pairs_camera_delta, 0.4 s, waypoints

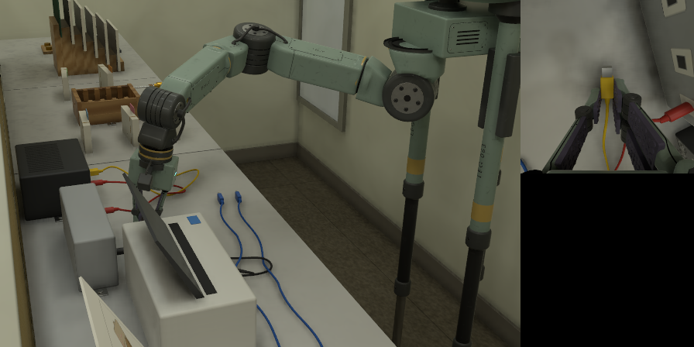R -225 101 1378, -18 90 40, -98 -20 1, 15. Base. Camera 666, 1 -92 -39

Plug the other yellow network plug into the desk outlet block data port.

position x=+1 y=-34 z=-15 rotation rx=-0.6 ry=+2.5 rz=-5.8 grip=-14 | base forward=+0 left=+0 turn_left=+0.0
